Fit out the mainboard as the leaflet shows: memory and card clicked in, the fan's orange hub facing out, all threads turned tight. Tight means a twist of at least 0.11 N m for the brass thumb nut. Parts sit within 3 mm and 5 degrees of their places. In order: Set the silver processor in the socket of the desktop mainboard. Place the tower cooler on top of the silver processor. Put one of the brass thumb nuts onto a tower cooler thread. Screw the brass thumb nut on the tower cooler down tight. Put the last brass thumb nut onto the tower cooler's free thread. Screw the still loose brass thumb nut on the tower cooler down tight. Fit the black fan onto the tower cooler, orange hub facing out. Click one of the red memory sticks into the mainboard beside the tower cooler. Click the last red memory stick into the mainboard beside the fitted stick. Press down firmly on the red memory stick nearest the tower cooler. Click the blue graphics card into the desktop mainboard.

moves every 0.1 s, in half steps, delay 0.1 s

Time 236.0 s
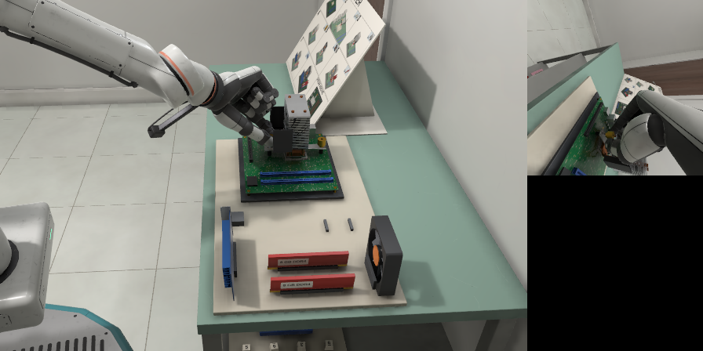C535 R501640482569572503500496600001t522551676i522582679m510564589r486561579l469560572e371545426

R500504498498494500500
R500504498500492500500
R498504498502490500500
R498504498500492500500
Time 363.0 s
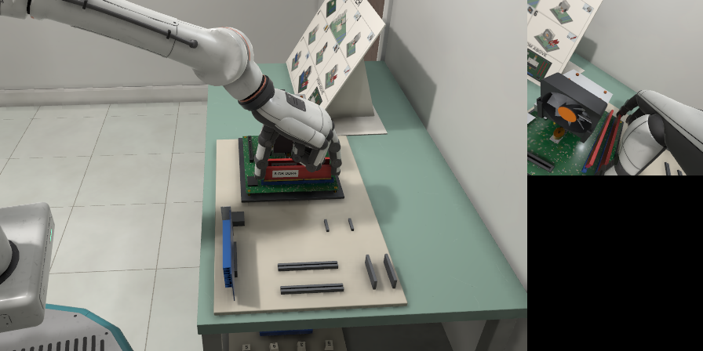C535 R514643457501600509600498506088t520492676i521638677m509564589r486561579l469560572e384548427

hold
hold
R498490500
R498496498
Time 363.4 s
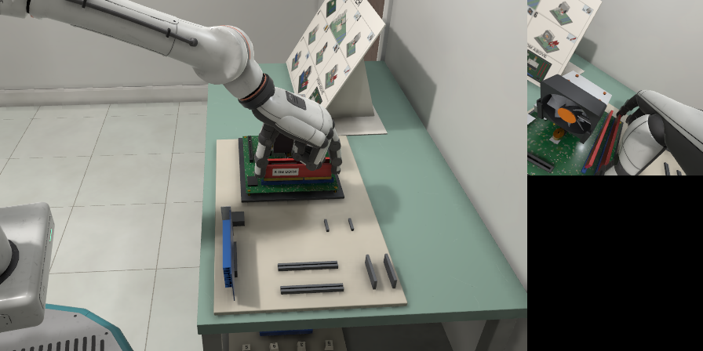C535 R515642457501600509600498506088t520492676i521638677m509564589r486561579l469560572e384548427

R498498498
hold
R498498500
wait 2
R498492500
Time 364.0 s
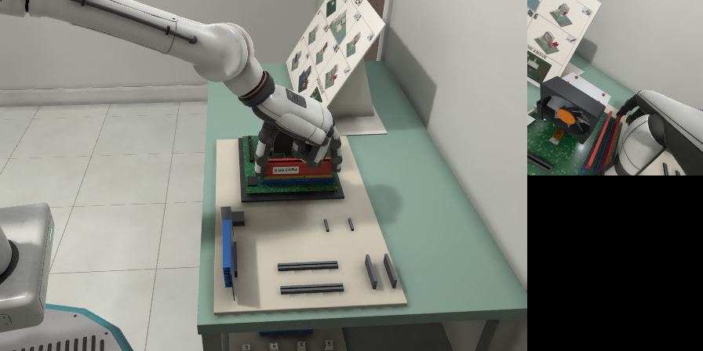C535 R515642457501600509600498506088t520492676i521638677m509564589r486561579l469560572e384548427

R498488500
hold
hold
hold
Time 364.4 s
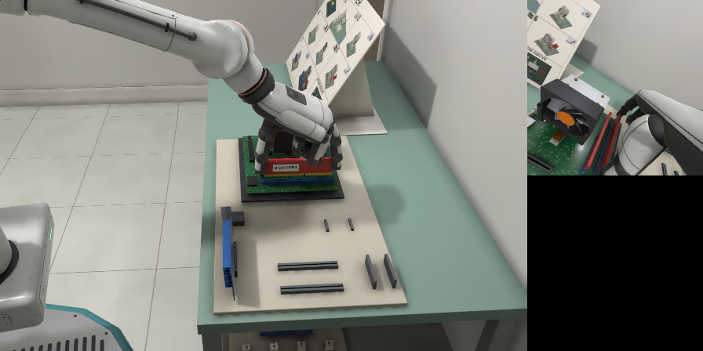C535 R515640457501600509600498506088t520492676i521638677m509564589r486561579l469560572e384548427

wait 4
R498502498500502498500
R498506498501502496500
R496504497501500496500
R498500500
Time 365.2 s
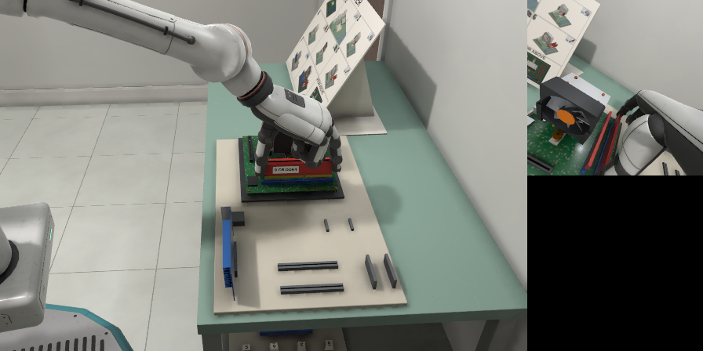C535 R515642457503599510600497505088t520492676i521638677m509564589r486561579l469560572e383548427

R498500500
R498504500
R498504498
R498504500
